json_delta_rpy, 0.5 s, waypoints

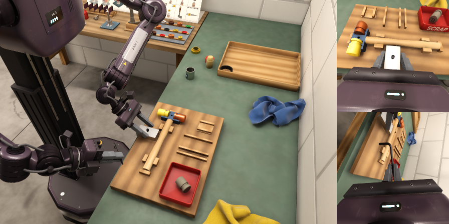R 396 -227 143, 60 63 -49, 35 35 87, 4. L 403 -27 58, 77 0 -64, 0 -100 0, 44. Base. Camera 715 -612 825, -25 65 -71, 94 35 -1

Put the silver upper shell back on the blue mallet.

{"right": {"position": {"x": 0.2, "y": 0.2, "z": 0.1}, "grip": 0.00}, "left": {"position": {"x": 0.0, "y": 0.0, "z": 14.0}, "rotation": {"roll": 0.2, "pitch": 0.3, "yaw": -0.1}, "grip": 0.30}}
